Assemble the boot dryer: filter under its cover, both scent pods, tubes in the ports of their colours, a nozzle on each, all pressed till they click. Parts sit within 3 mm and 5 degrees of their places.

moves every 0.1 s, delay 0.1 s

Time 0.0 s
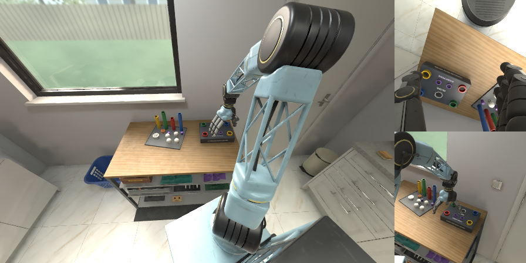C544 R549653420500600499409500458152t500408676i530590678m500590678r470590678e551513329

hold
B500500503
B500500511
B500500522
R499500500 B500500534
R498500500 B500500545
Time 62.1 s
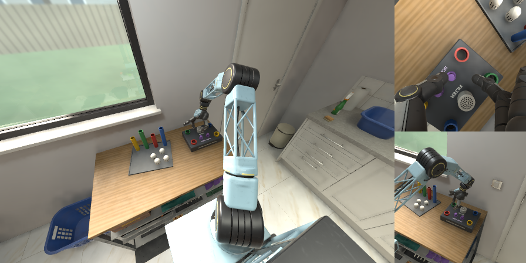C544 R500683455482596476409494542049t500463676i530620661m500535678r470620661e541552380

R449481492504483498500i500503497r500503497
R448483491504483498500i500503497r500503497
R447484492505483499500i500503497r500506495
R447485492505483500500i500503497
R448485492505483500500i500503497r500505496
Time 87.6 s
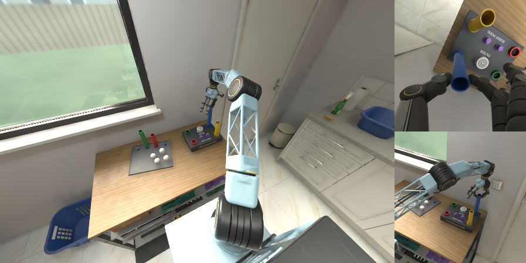C544 R533662499496600496436494423028t500473675i530595676m500524677r470597676e554570390

R500505500
R500506500
R500505499
R500505500
R500505500
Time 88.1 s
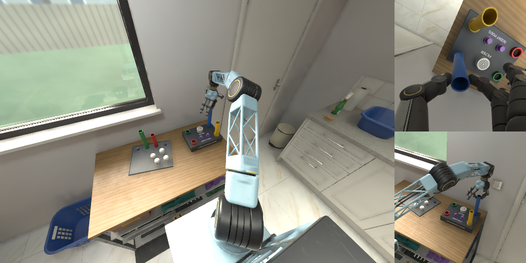C544 R533665499496600496436494423028t500473675i530595676m500524677r470597676e554571391

R500506500
R500505500
R500504500
R500503499
hold
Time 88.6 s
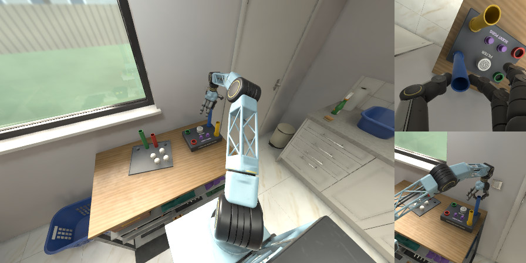C544 R533667500496600496436494423028t500473675i530595676m500524677r470597676e554572391

hold
hold
R500507500
R500512500
R500515500
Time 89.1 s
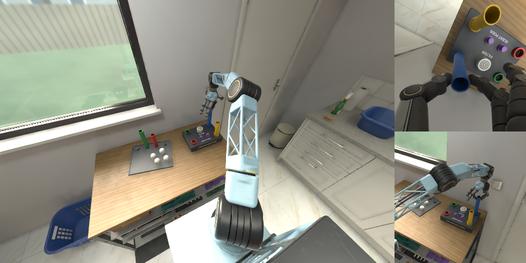C544 R532668500496600496436494423028t500473674i530595676m500524677r470597676e554572392

R500518500
R500519500
hold
R501513500
R501507500
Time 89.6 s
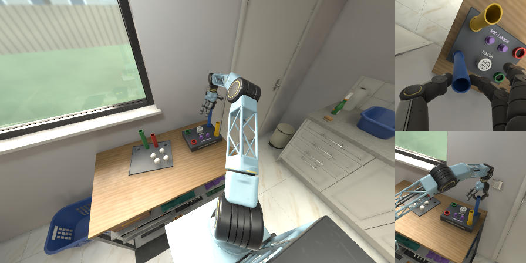C544 R532668500495600497436494423028t500475674i530595676m500525677r470597676e554572392

R501502500
R500498500
R500498500
hold
hold
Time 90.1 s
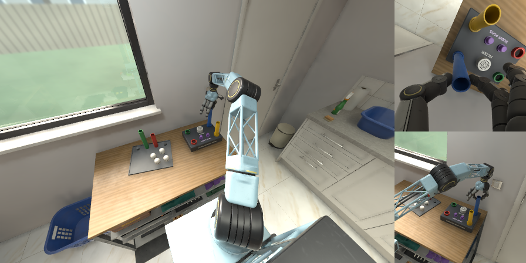C544 R532667499496600496436494423028t500474674i530595676m500525677r470597676e554572391

R501498500
R501497500
hold
hold
R501498500t500516494m500472489
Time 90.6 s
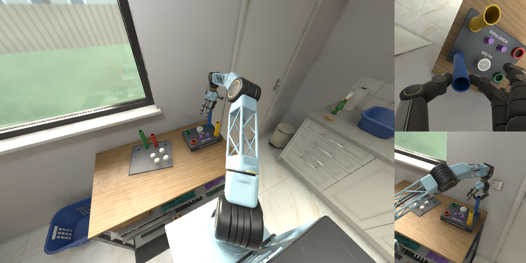C544 R533668499496600496436494423028t500474674i530595676m500525677r470597676e554572391

R501499500t500501500m500499500
Rt500499500m500500501
Rm500500499
Rt500499499m500499499
Rt500499500m500499499
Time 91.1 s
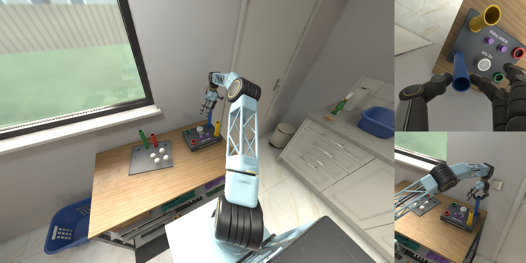C544 R533667499496600496436494423033t500472674i530595676m500528678r470597676e554572391

Rt500495500i500502499m500503500r500502499
R500495499t500492501i500515492m500507500r500514492
R500486499i500517491m500508500r500520487
R498476498t500495501i500516490m500505500r500520487
R495468495t500497501i500516489m500501500r500514490
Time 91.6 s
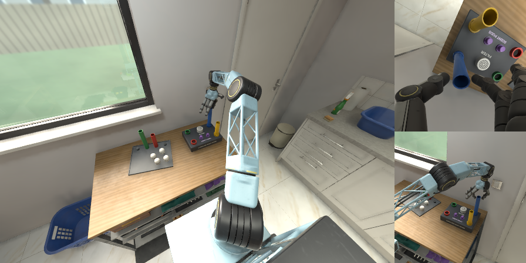C544 R533662499496600496436494423048t500465675i530611668m500536678r470615665e554569390

R488467487i500513490r500509493e500479488
R476474475r500505496
R465486467500499500500i500503497
R456496466499497500500i500504496
R452504471499495500500r500502498
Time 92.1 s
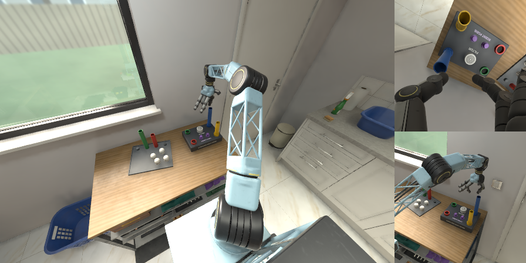C544 R519651487496600496438495422049t500463676i530621660m500535678r470623659e552555381

R450510476499495500500
R449512478499494500500
R449513480500494500500
R449514481500494501500r500503497
R449514482500494501500
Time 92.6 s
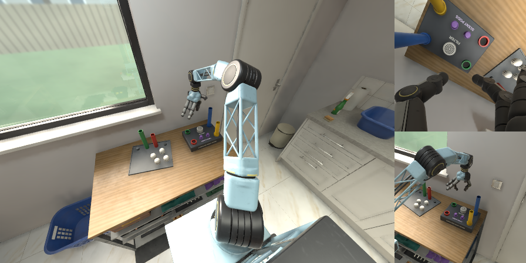C544 R492658475497600496446494416049t500463676i530621660m500535678r470623659e541551379

R449514482500493500500
R448515481500493500500
R449515482500493500500
R449514482500494500500
R449514482500494500500
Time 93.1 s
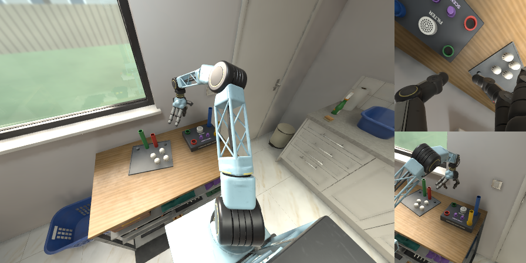C544 R465665466498600495457495410049t500463676i530621660m500535678r470622659e528553381

R449515482500493500500
R449515482500493501500e476513507
R449515482500494501500
R449514482500494500500
R448514482500493500500
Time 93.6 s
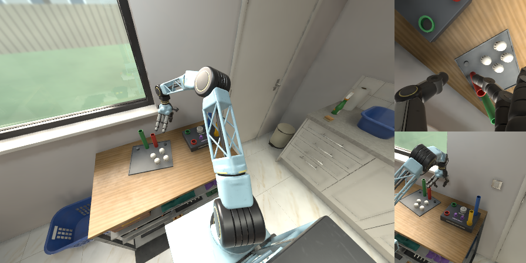C544 R438673457498600495468494406049t500463676i530621660m500535678r470622659e513559384

R449515482500493500500
R451516482500494501500
R454515483500494501500
R461514486500495500500
R472514490500497500500
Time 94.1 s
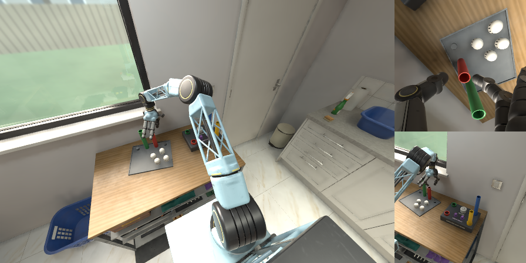C544 R413681448499600494478494403049t500463676i530621660m500535678r470622659e497568385

R487515496
R498513499
R501507500
R500502500
hold
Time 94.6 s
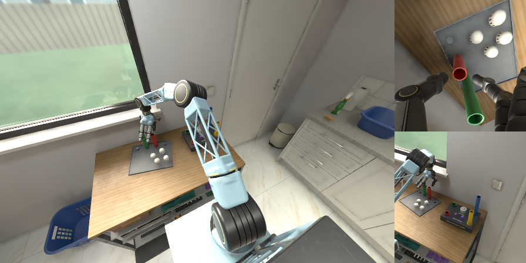C544 R410686447499600494479494402049t500463676i530621660m500535678r470622659e494571385

hold
R500505501
R499512501501499501500
R499519501
R500521500500500500500
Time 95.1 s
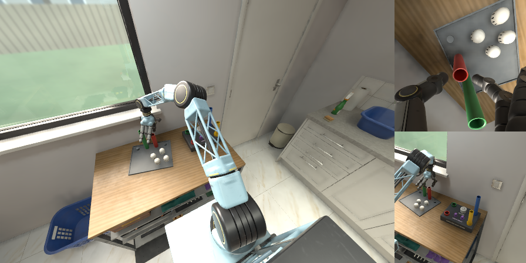C544 R409691447498600495480494402049t500463676i530621660m500535678r470622659e494573386

R500518499
R500512500
R500505500
hold
hold
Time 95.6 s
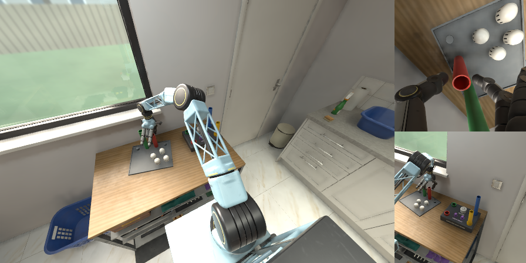C544 R409696447499600494480494402049t500463676i530621660m500535678r470622659e493576387

hold
R500501499t500501500i500504497m500498500r500502498
R500502499t500505500m500495500
hold
Rt500505500m500495500r500503497
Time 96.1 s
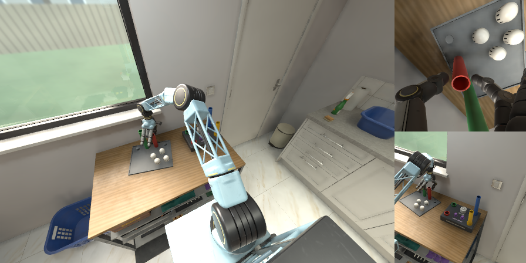C544 R409697447499600494480494402042t500466676i530624658m500532678r470621660e493577387

Rt500505500m500495500
Rt500505500m500495500
Rt500504500m500495500
R500499500t500499500m500499500
R500491500t500512496i500497503m500481493r500502498
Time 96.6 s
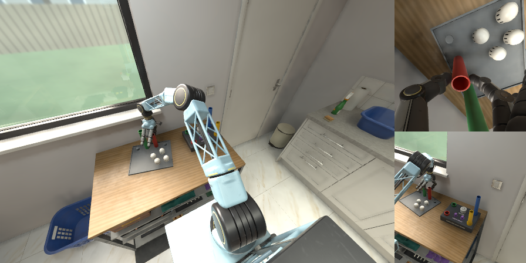C544 R409697447499600494480494402034t500471676i530625657m500527678r470621660e493577387

R501481499t500524490i500493506m500463483r500499501
R504470499500501500500t500534484i500493506m500452473r500495504
R509465499500502500500t500533485i500492506r500493506
R522466500500507500500t500533485i500492506r500492506
R538471500500512500500i500492506m500453474r500493505
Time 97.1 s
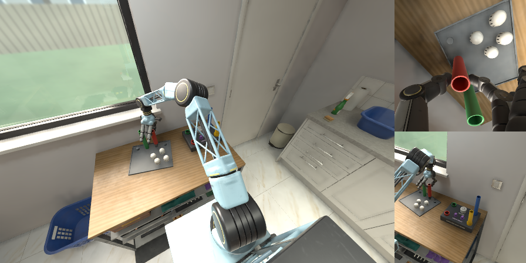C544 R414683447498600495475495403028t500473674i530615665m500525677r470613667e498567384

R549479499499515500500t500532486i500492505
R552486499499515500500i500492505r500499501
R552491499499516500500i500493504
R552491498499516500500i500492504r500501499e534476489
R553492498499516499500e532477488
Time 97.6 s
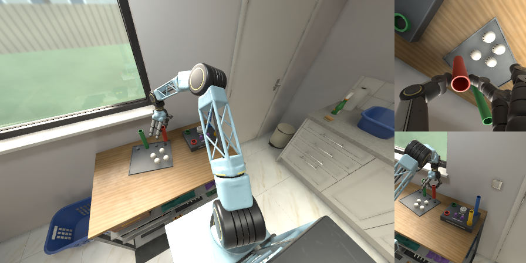C544 R440675446496600495449494414028t500473675i530603672m500525677r470608671e515551378

R553492499499516499500i500494503r500499500
R553492499500516500500i500494503r500497502
R553492499500516500500r500495503
R553492498499516500500
R553493499499516499500
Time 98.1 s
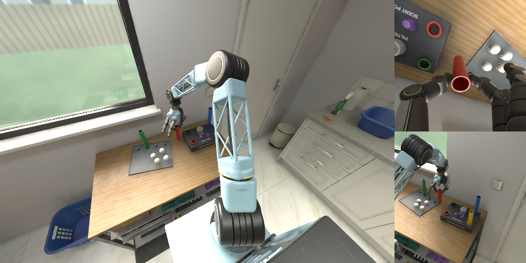C544 R468671445495600497426494433028t500473675i530595676m500525677r470603673e530539370

R553493499499516499500
R551494498500516500500
R544497498500514500500
R535501499499511499500
R521507500499506499500
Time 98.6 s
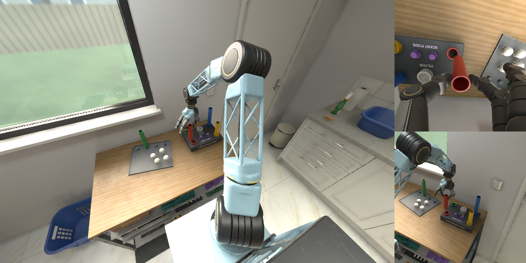C544 R492669444494600497411494455028t500473675i530595676m500525677r470602673e539533363

R509511500
R503508500500501500500
R500503500
hold
hold
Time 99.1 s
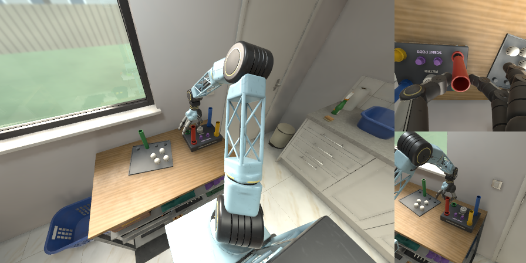C544 R495673444495600497410494457028t500473675i530595676m500525677r470602673e540534363

hold
hold
R501501499
R501503499
R502505499
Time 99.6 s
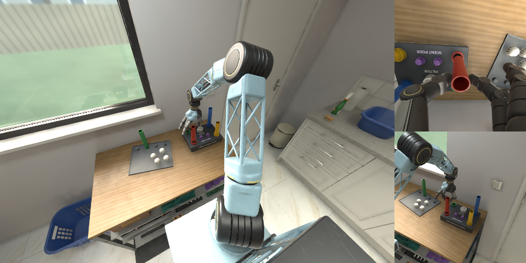C544 R495673444495600497410494457028t500473675i530595676m500525677r470602673e540534363

R502505499
R501505499
R501505499
R501506499
R501506500
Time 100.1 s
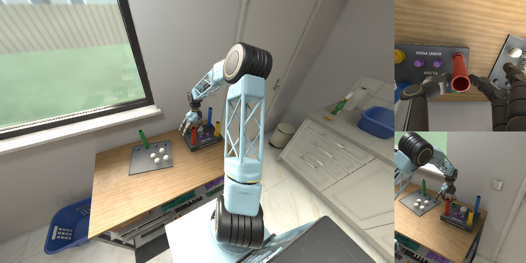C544 R496676443495600497410494457028t500473675i530595676m500525677r470602673e541535365

R500505500
R500505500
R500505499
R500505500
R500505500
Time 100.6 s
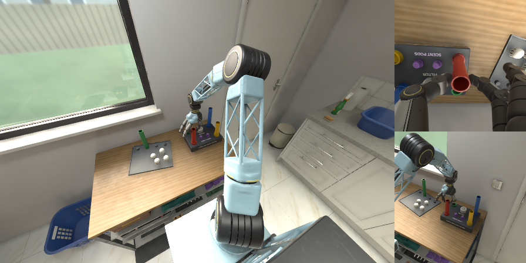C544 R496679443495600497410494457028t500473675i530595676m500525677r470602673e540536366

R500505500
R500506500
R500506500
R500505500
R500504500
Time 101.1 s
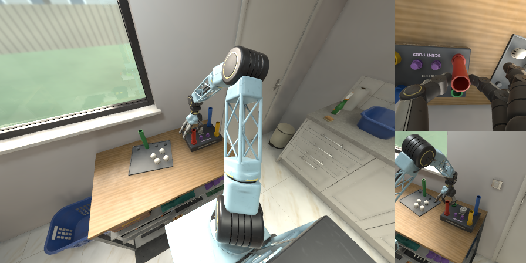C544 R496682443495600497410494457028t500473674i530595676m500525677r470602673e540537367

R500503500
R500503500
hold
hold
R500508500
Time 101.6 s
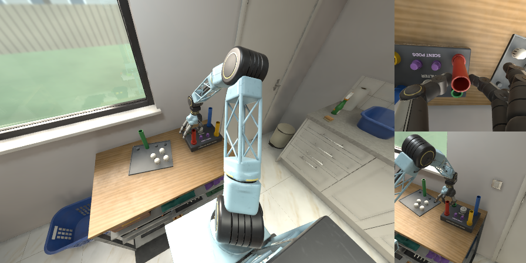C544 R496682443495600497410494457028t500473674i530595676m500525677r470602673e540538368

R500512500
R500514499
R500516500
R500517500
hold
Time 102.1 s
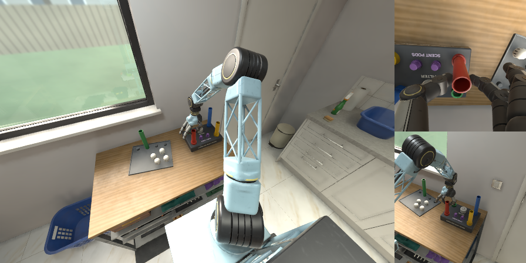C544 R495684444494600498410494457028t500475673i530595676m500526677r470602673e540538369

R500511499
R500506499
R499501499
R499496499
R500496500500499500500
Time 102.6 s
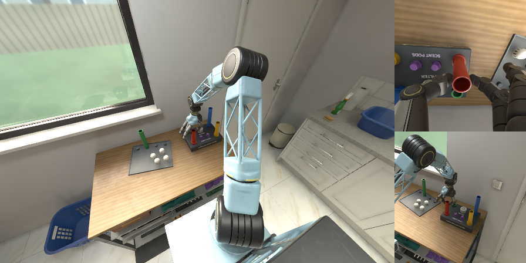C544 R496683443495600497410494457028t500475674i530595676m500526677r470602673e540538367

R500497500
hold
hold
R500498500t500516495m500473490
R500499500t500500499m500499500
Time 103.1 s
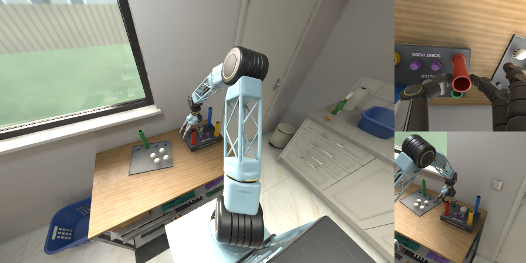C544 R496683443495600498410494457029t500474674i530595676m500526677r470602673e540538367

Rt500499500m500501500
hold
Rt500500499
Rt500499500m500500499
Rt500496500i500502499m500504500r500501499
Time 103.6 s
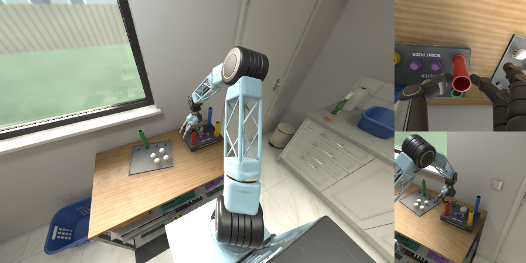C544 R496683443495600498410494457034t500472674i530595676m500529678r470602673e540538368

R500497499t500491501i500515492m500507500r500511492
R500489499i500520488r500517488
R499480500t500494501i500520487m500503500r500516489
R496471500i500516489r500512491
R489468499t500499501i500511492r500507494
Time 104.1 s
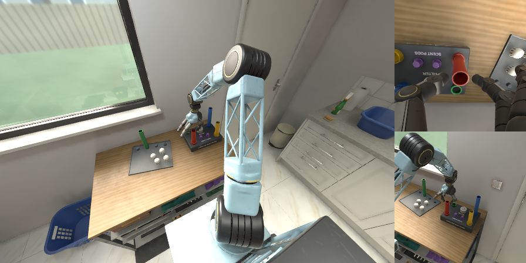C544 R495675443494600498410494457048t500464675i530617663m500535678r470620661e540534364

R473472498i500507495
R458481497r500503498
R450489498
R448495498i500501499
R448498499500501500500
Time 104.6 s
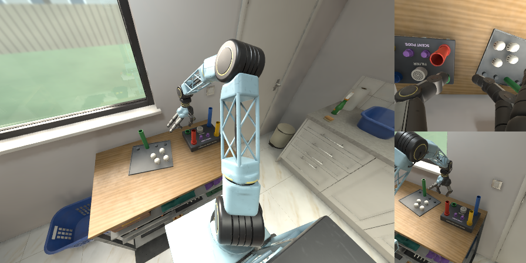C544 R474665442495600497410494457049t500463676i530624658m500535678r470625657e530533363

R448500499
R448501499
R448500500500501501500
R448501500
R448501500
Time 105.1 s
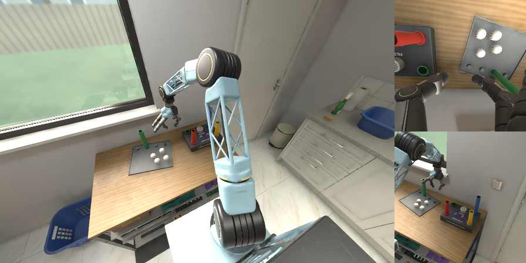C544 R447666442495600497409494458049t500463676i530624657m500535678r470625657e516539367

R448501500
R448501500500501500500
R448501500
R448501500
R448501500501501501500
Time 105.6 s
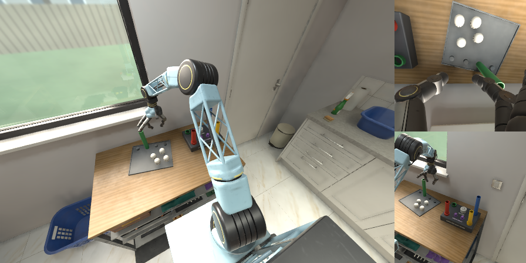C544 R419666443495600497409494459049t500463676i530624657m500535678r470625657e498549372

R448502500
R449502500
R451503500
R459504499500501500500
R469507499
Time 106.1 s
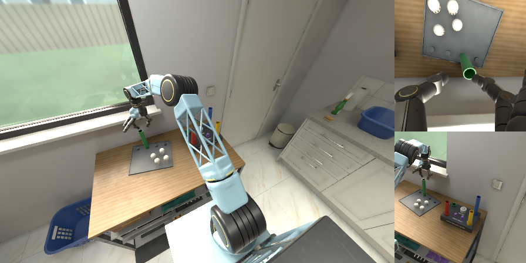C544 R394667443495600497408494461049t500463676i530624657m500535678r470625657e481562374

R484511500
R496513501501500501500
R501507501
hold
hold
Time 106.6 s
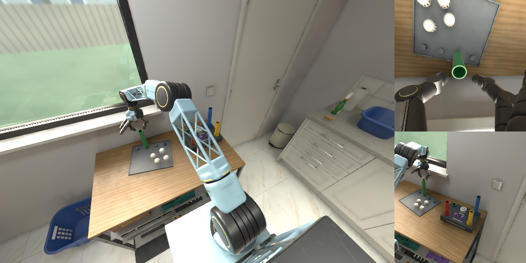C544 R389672443495600498408494461049t500463676i530624657m500535678r470625657e477566374

hold
R502506498
R503512497
R503519498
R501521500
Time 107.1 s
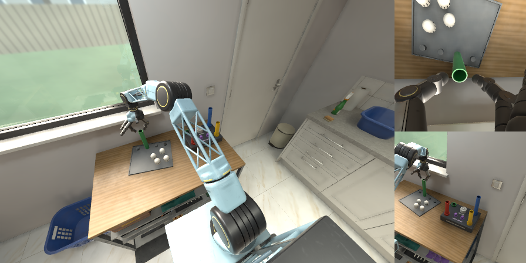C544 R390676442494600498408494461049t500463676i530624657m500535678r470625657e478567375

R501518500
R500512500
R500505500
hold
hold
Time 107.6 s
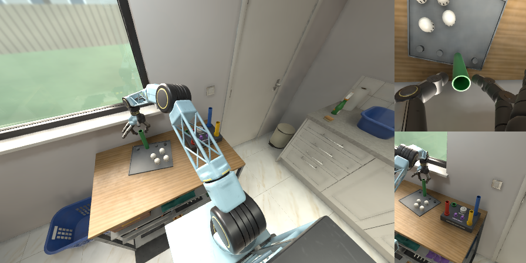C544 R390682442494600498408494461049t500463676i530624657m500535678r470624657e477569376

hold
hold
R500501499t500502500m500499500
Rt500505500m500496500
hold
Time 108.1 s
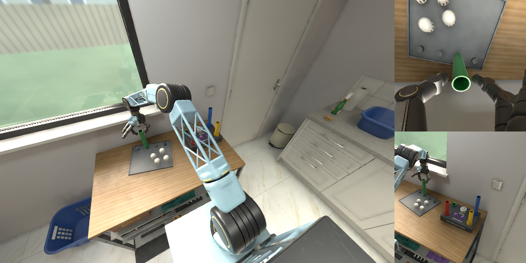C544 R390682442494600498408494461046t500465676i530624657m500534678r470624657e477569376

R500500500t500505500m500496500
Rt500505500m500496500
Rt500505500m500496500
Rt500505500m500496500
R500498500t500505500m500496500
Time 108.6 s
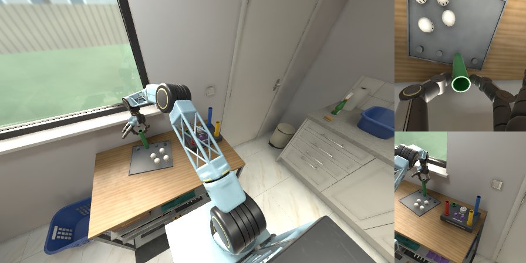C544 R390682442494600498408494461034t500471676i530624657m500528678r470624657e477569376

R500491500t500505499m500492498
R501481500t500517494i500495504m500472490r500496504
R504471501t500529487i500493506m500456478r500493506
R509466503t500533484i500493506m500452473r500493506
R523468509t500534484i500492506m500451473r500492506e521482500
